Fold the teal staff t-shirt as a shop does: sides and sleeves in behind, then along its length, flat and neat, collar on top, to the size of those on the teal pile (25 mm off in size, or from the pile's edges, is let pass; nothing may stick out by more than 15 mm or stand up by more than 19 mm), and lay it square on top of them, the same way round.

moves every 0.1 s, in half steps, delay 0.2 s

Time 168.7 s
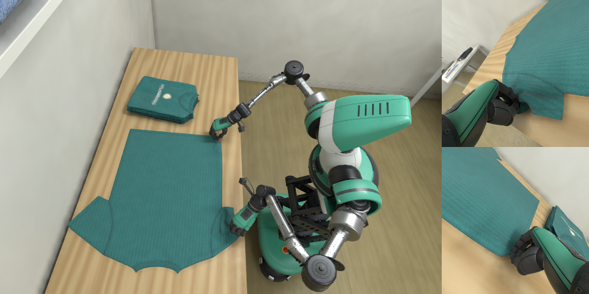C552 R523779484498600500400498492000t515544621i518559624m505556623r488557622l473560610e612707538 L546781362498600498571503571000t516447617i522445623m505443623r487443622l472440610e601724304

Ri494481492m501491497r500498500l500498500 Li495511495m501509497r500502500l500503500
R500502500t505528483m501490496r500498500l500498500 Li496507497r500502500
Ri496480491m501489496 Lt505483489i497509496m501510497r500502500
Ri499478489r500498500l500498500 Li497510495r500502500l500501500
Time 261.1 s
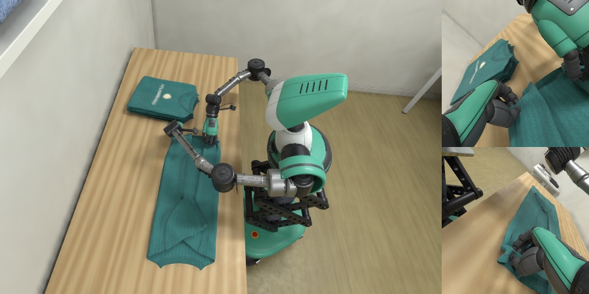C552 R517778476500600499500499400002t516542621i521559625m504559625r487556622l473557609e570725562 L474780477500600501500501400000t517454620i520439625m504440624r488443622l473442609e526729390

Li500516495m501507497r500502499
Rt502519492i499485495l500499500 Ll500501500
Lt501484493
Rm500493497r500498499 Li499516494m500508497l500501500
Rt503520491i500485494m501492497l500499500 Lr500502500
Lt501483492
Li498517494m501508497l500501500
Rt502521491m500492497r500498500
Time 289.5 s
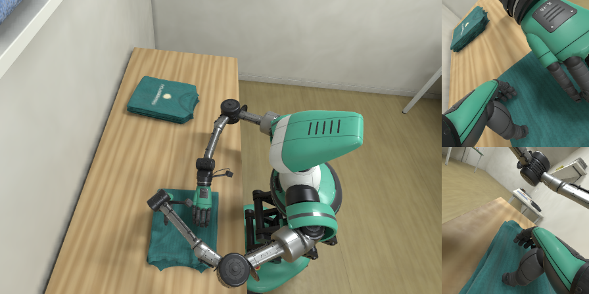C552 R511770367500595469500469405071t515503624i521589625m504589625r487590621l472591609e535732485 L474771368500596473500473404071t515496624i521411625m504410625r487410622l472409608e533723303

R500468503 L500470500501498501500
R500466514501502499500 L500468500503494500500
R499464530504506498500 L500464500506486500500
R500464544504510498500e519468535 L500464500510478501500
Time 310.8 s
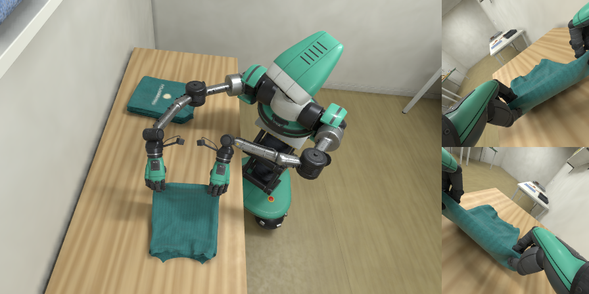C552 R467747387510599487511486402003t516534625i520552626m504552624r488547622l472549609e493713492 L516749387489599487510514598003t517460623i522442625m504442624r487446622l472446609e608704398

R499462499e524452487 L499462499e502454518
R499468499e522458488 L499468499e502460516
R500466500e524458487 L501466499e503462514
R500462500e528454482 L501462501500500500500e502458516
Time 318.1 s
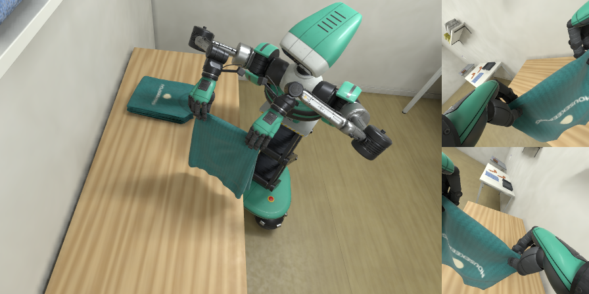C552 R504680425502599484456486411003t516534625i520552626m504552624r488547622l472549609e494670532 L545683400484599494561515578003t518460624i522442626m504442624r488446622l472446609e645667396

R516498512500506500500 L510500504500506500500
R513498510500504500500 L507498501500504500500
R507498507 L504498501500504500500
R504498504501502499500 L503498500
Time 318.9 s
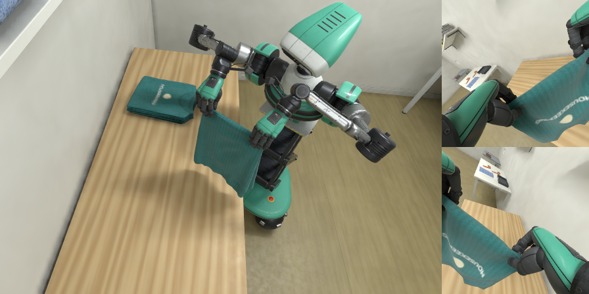C552 R509680429501599484450487415003t515534625i520552626m504552624r488547622l472549609e494669533 L548683400484599495567514573003t517460623i519441626m504443624r488447622l472446609e649669395

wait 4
R503498503 L504500504
R509498505499502501500 L509500505
R519498510 L516500507500502500500
R526500514500502500500 L523500508500504500500
R530500515500504500500 L526500511500504500500
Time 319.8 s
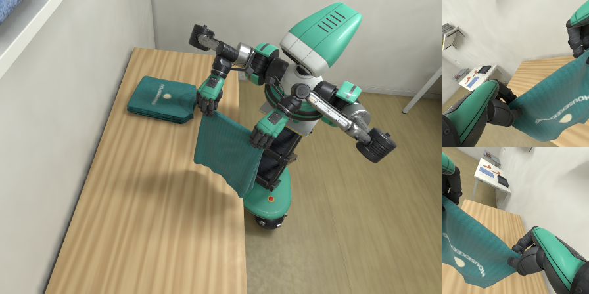C552 R510680429501599484449487415003t515534625i520552626m504552624r488547622l472549609e494669533 L549683401484599495567514573003t517460623i519441626m504443624r488447622l472446609e650669395

R531500516 L527500512500504500500
R531500516500504500500 L527500512
R531500516e504488504 L529502511500502500500
R531500516501504499500 L527502512500504500500
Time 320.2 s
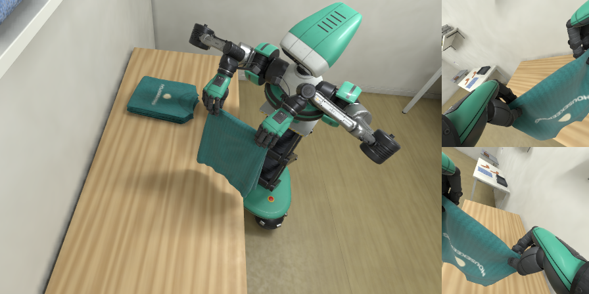C552 R516681432500599484447486416003t515534625i520552626m504552624r488547622l472549609e494668534 L554683403484599496569515571003t517460623i519441626m504443624r488447622l472446609e654670394

R531500516 L527500512
R531502516501502501500 L527500512501504499500
R530500515501504501500 L529500511
R530500515 L527502512500504500500
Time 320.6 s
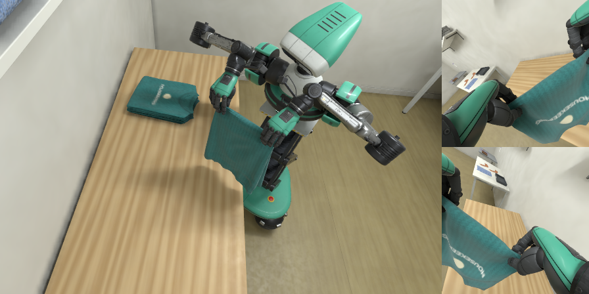C552 R522681436500599484445487417003t515534625i520552626m504552624r488547622l472549609e495666535 L560684405483598496570515570003t517460623i519441626m504443624r488447622l472446609e659671394

R529500514 L524502509
R520500511500502500500 L519500507500502500500
R513500507 L511498505
hold
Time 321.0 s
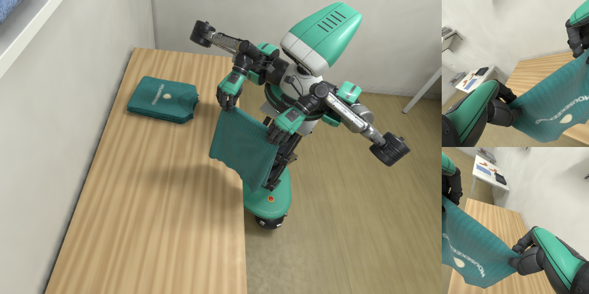C552 R528681439499599484444487418003t515534625i520552626m504552624r488547622l472549609e495665534 L565684408483598496572515568003t517460623i519441626m504443624r488447622l472446609e664672395

R501498501
hold
hold
hold
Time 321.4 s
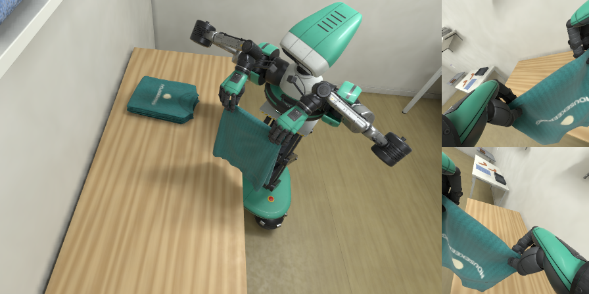C552 R530681440499599484443486419003t515534625i520552626m504552624r488547622l472549609e495665534 L567684408483599497572515568003t517460623i519441626m504443624r488447622l472446609e666672395

B500500498
B500499492
B500498483
B500496473
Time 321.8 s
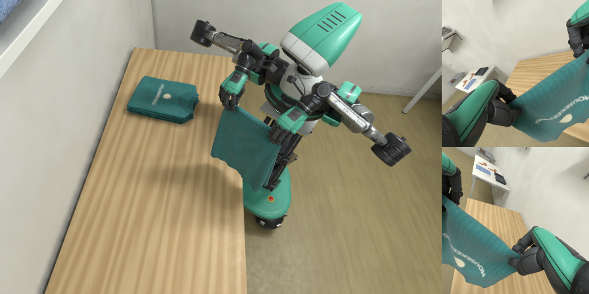C552 R530681440499599484443487419003t515534625i520552626m504552624r488547622l472549609e495664534 L566684408483599497572515568003t517460623i519441626m504443624r488447622l472446609e665672395

B501495463
B501494454
R499500501 B501494446
B500493438
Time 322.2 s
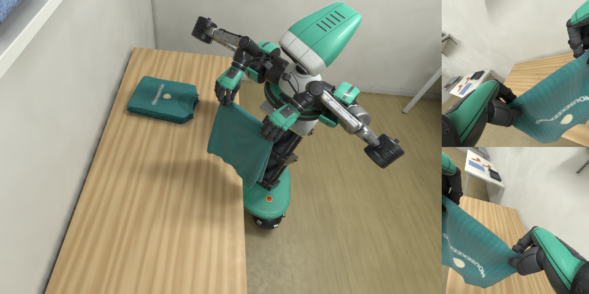C552 R524681447498599484437487423003t515534625i520552626m504552624r488547622l472549609e497664543 L558684413483599498577515562003t517460623i519441626m504443624r488447622l472446609e656672392

B500492431
B500491426
B501491421
B501490417
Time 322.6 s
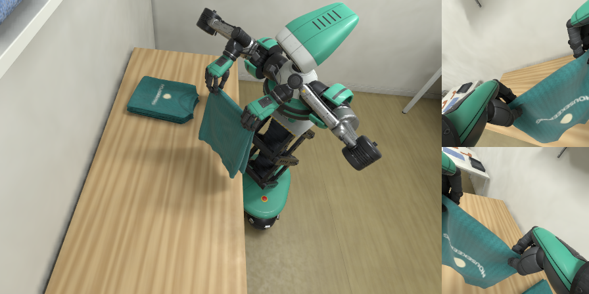C552 R513682465495599485425487435003t515534625i520552626m504552624r488547622l472549609e502665565 L541684425483599501586514548003t517460623i519441626m504443624r488447622l472446609e633672388

B501490415
B500490415
B500490415
B500490417
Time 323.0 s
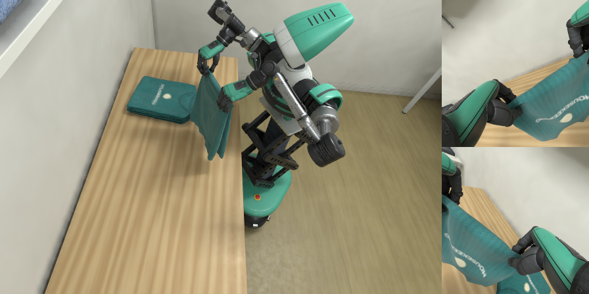C552 R502682492492599486412487454003t515534625i520552626m504552624r488547622l472549609e516665592 L520684447484599505595514527002t518460623i519441626m504443624r488447622l472446609e602672390

B501490419
B501491423
L501500499 B501491428
Rt504531487 L501500499500502500500 B500492435
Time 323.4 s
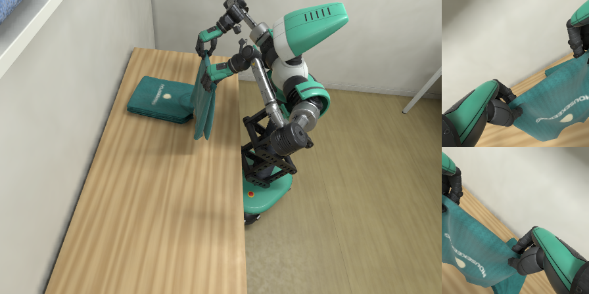C552 R499681522489599488404487477003t515534625i520552626m504552624r488547622l472549609e536665615 L506684474485599508599514503002t518459623i519441626m504443624r488447621l472446609e571672398

B500493442
B500494450
B501495458
B501496468
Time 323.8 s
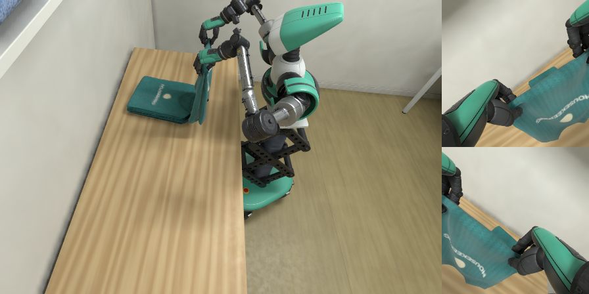C552 R501682546487599491401487496003t515535625i520552626m504552624r488547622l472549609e555665630 L499684498487599511598514483002t518459623i519441626m504443624r488447621l472446609e549672410

B501498478
B500499488
hold
hold
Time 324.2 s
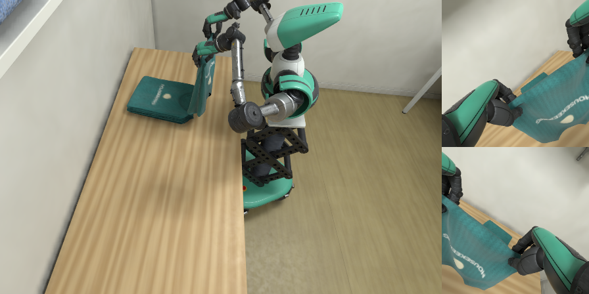C552 R504682558486599492401487505003t515535625i520552626m504552624r488547622l472549609e566665636 L497684510488599512595514474002t518459623i519441626m504443624r488447621l472446609e538672418

hold
L500498500
hold
hold
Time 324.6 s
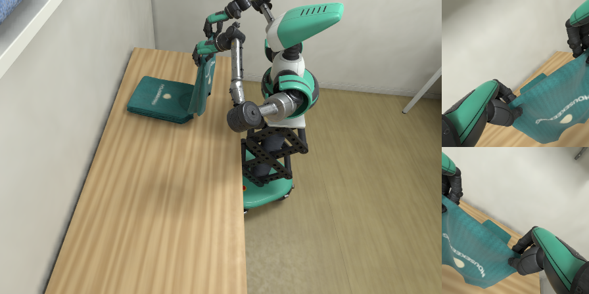C552 R505681558486599492401486506003t515535625i520552626m504552624r488547622l472549609e567665637 L497684510488599512595515473002t518459623i519441626m504443624r488447621l472446609e538672419

hold
hold
hold
hold
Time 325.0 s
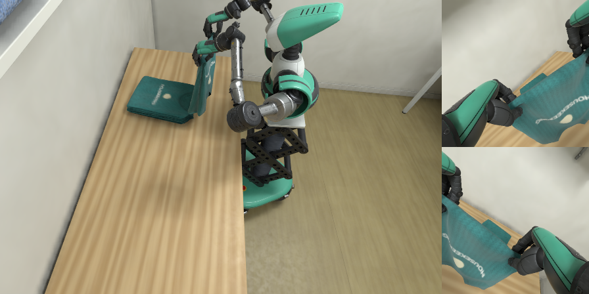C552 R505681558486599492401487506003t515535625i520552626m504552624r488547622l472549609e567665637 L497684510489599512595514473002t518459623i519441626m504443624r488447621l472446609e538672419

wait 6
R501502501 L500500500
R503506500500498500500 L501502499499498499500
R503508500 L503506500
R503510500 L503508500
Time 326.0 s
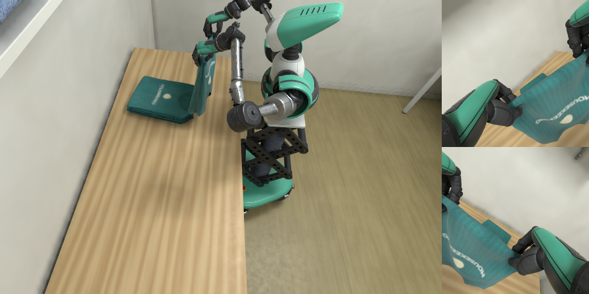C552 R505682558486599492401487506003t515535625i520552626m504552624r488547622l472549609e567665637 L497684510489599512595514473002t518459623i519441626m504443624r488447621l472446609e538672419

R503512500 L503512500
R506516500500502500500 L503516500
R506518500 L501520501501502499500
R504520501 L501520501
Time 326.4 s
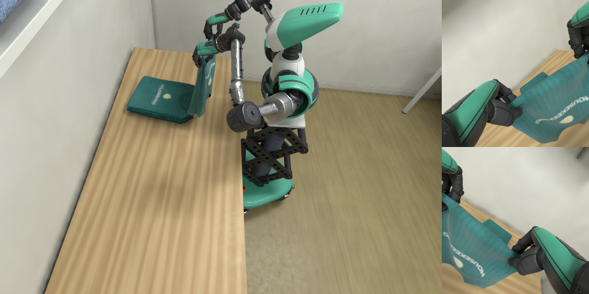C552 R505684558486599492401487505003t515535625i520552626m504552624r488547622l472549609e568666637 L498686510489599512596514474002t518459623i519441626m504443624r488447621l472446609e538673419

R501520501499502499500 L500520500499502499500
R501520501 L500520500
R501520501500500497500 L499520501
R499518501 L497518503500500497500
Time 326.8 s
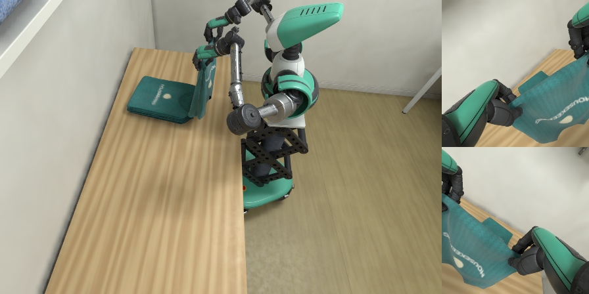C552 R506688558486599492401487507003t515535625i520552626m504552624r488547622l472549609e568667638 L498690510490599512595513473002t518459623i519441626m504443624r488447621l472446609e538675418

R490516504 L489514503
R482514505 L480512503
R472512506500500497500 L472512506
R468512505 L468512505499500499500
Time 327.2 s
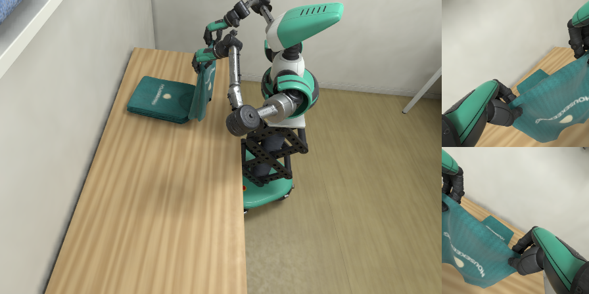C552 R505692559488599492401488506003t515535625i520552626m504552624r488547622l472549609e568669639 L497694511491599512596512473002t518459623i519441626m504443624r488447621l472446609e537676418

R466510506 L465510505
R468510505 L468510505
R469508506e493500496 L470508505501500499500
R472508506500502500500e493494493 L470508505
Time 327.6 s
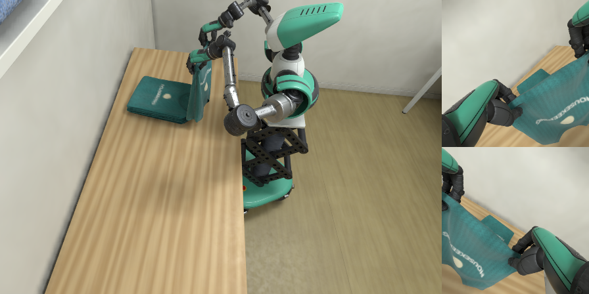C552 R499695560489599492401490506003t515535625i520552626m504552624r488547622l472549609e566670638 L490697512492599511596511473002t518459623i519441626m504443624r488447621l472446609e535678420

R470506505e491498495 L470506505
R470506505501500499500 L470506505500500500500
R469508506 L469508506e492498511
R469506506 L469506506
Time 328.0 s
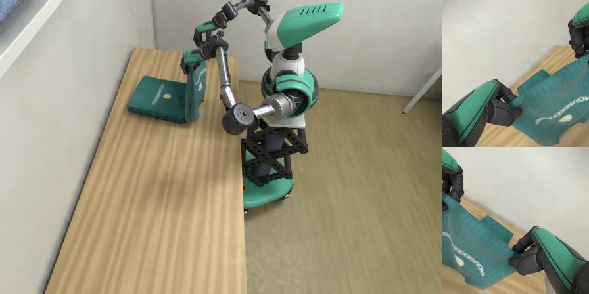C552 R492696561489599492401490507003t515535625i520552626m504552624r488547622l472549609e564670637 L484699513493599511596510473002t518459623i519441626m504443624r488447621l472446609e533679422

R469508506 L470504505500500500500
R472506506499500499500 L470504505
R472506506 L470506505
R472506506 L470508505499500499500
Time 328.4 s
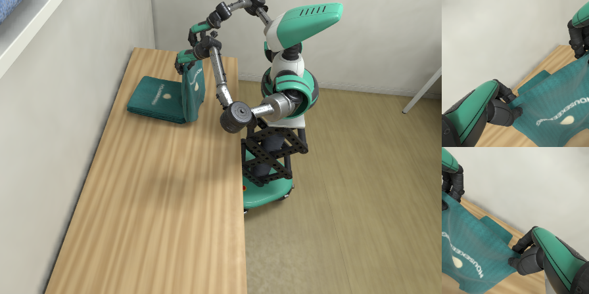C552 R486698562490599492401491507003t515535625i520552626m504552624r488547622l472549609e561671635 L478700514494599511596509473002t518459623i519441626m504443624r488447621l472446609e531679424

R470508505 L472508506
R470508505 L472506506
R473506505 L472506503
R475506506 L473506505501500499500
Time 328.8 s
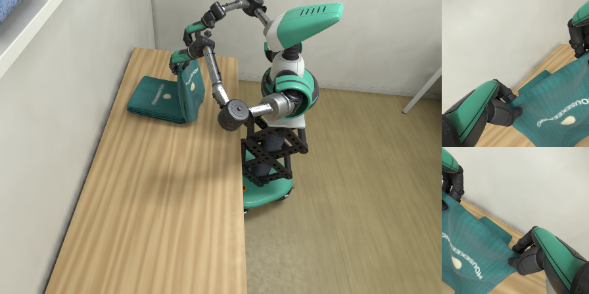C552 R480700563491599492401492506003t515535625i520552626m504552624r488547622l472549609e559672634 L471702515495599510596508472002t518459623i519441626m504443624r488447621l472446609e529680427

R475506506501500499500 L476506505
R476506505 L477506503
R479506502e491496492 L479506502
R483504503e496496496 L482506502
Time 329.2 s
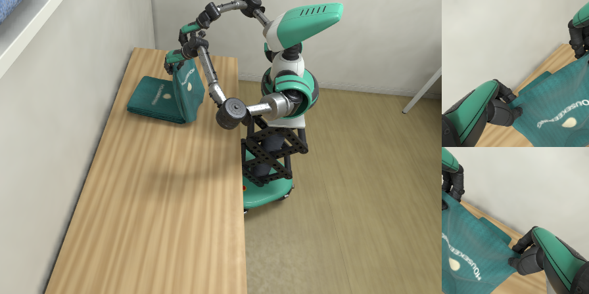C552 R474701564492599492400492506003t515535625i520552626m504552624r488547622l472549609e556673633 L466703516495599511596507472002t518459623i519441626m504443624r488447621l472446609e527681430

R486502503e496498496 L486504503
R490502502 L490500502
R496504502 L494502500
R496498502 L496498502
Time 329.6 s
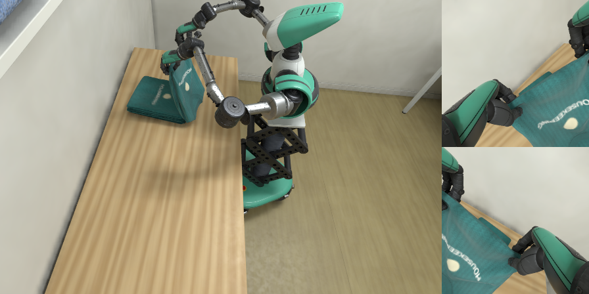C552 R470702565492599492400493506003t515535625i520552626m504552624r488547622l472549609e555672631 L462705517495599511596507472002t518459623i519441626m504443624r488447621l472446609e526681432

hold
hold
hold
hold
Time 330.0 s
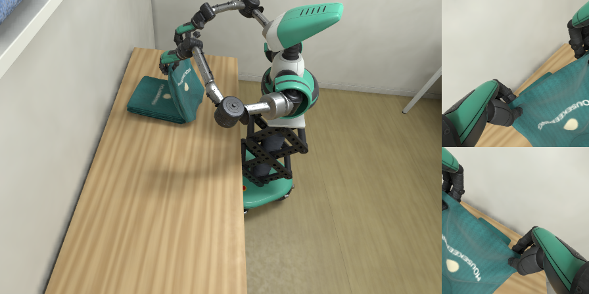C552 R469703565492599492400493506003t515535625i520552626m504552624r488547622l472549609e554673631 L461705517495599511596508472002t518459623i519441626m504443624r488447621l472446609e526681433

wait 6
R499500501 L497500500
R494500503 L496500502499498499500
R490502504499500499500 L493502504
R487504507 L487504507
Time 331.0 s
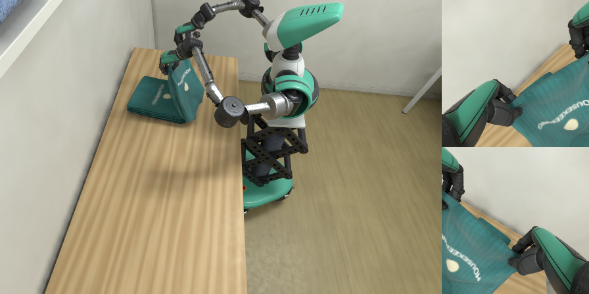C552 R469703565492599492400493506003t515535625i520552626m504552624r488547622l472549609e554673631 L460705517495599511596507473002t518459623i519441626m504443624r488447621l472446609e526682433

R483506509 L485508510
R480506512501498499500 L483508509501498499500
R479506510 L483508509
R480506509 L482510507
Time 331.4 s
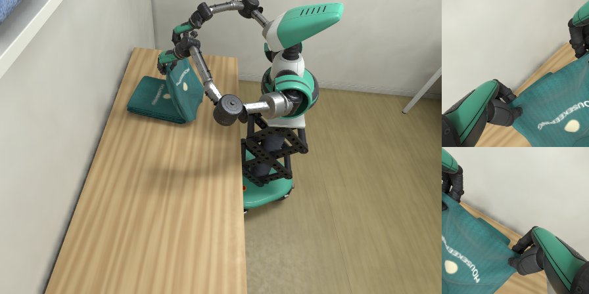C552 R466704567493599491400493506003t515535625i520552626m504552624r488547622l472549609e553673630 L458706519496599510596507473002t518459623i519441626m504443624r488447621l472446609e525682435

R479508508 L482510507499500499500
R479510508499500499500 L482510507499498499500
R480510506 L483510506
R482508505500498500500 L483512506e497500509
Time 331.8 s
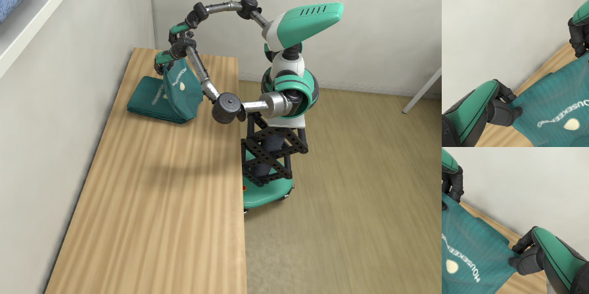C552 R462706568494599492400494505003t515535625i520552626m504552624r488547622l472549609e552674629 L454708520497599510596506474002t518459623i519441626m504443624r488447621l472446609e523682438

R482508505 L483512503e497496509
R482510505501498499500 L482510505500498500500e495500514
R480512506 L482510505500498497500e496506513
R480510506 L483512503e495506514
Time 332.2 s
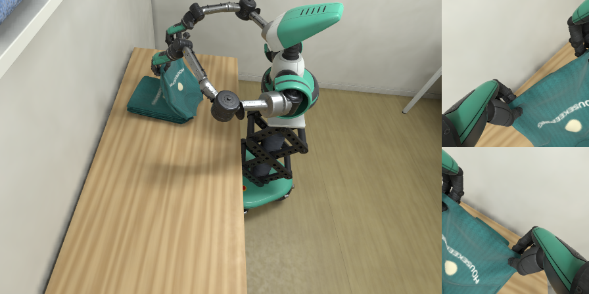C552 R457708570495599492400495504003t515535625i520552626m504552624r488547622l472549609e550675628 L450711522497600509597505475002t518459623i519441626m504443624r488447621l472446609e522682441

R483510503 L484512502e496504510
R487508502500500500500 L487510502
R492506503 L492506500
R494500500 L494502500
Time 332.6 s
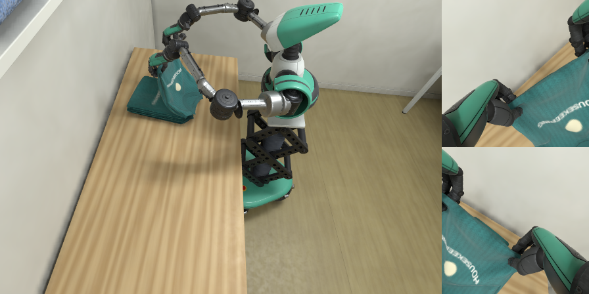C552 R453711570496600492400496504003t515535625i520552626m504552624r488547622l472549609e548676626 L446714522499600509597504476002t518459623i519441626m504443624r488447621l472446609e521683444

R497500500
L500500500
hold
hold
hold
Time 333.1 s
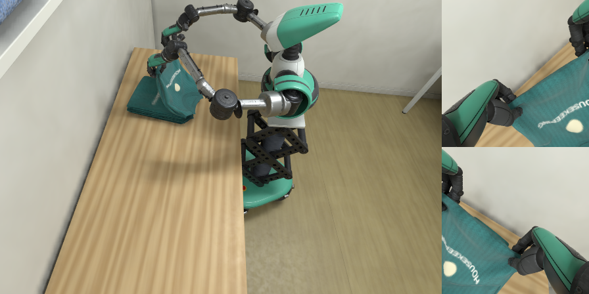C552 R452711571496600492400496504003t515535625i520552626m504552624r488547622l472549609e547677625 L445715522498600509597504476002t518459623i519441626m504443624r488447621l472446609e521684445

hold
R500498500 L500498500500498500500
R496496499500498500500 L499498499
R493496499 L497498497500498500500
R491498497500496500500 L496500496500496500500
R489498497500496500500 L496500496
R489496497500496500500 L496498496500496500500
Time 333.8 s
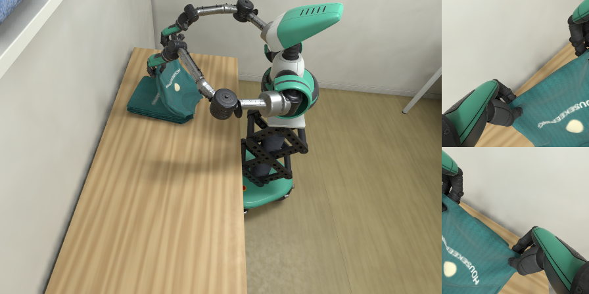C552 R451711571496600492400496503003t515535625i520552626m504552624r488547622l472549609e546677625 L445715522498600509597504477002t518459623i519441626m504443624r488447621l472446609e521684445

R489496497500496500500 L496498496500496500500
R489496497500496500500e493494490 L496498496500496500500
R489496497500496500500e493496490 L496498496500496500500
R489496497500496500500e494498492 L494498497500496500500
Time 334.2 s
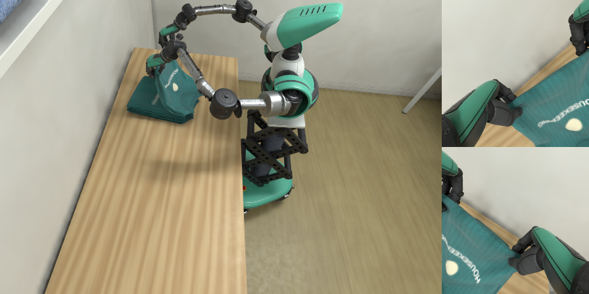C552 R449711570496600491400496500003t515535625i520552626m504552624r488547622l472549609e545677623 L444715521498600509598504480002t518459623i519441626m504443624r488447621l472446609e521684445

R491498497e496496493
R494498500e494500494 L499500499500498500500
Re499502499
R500498500
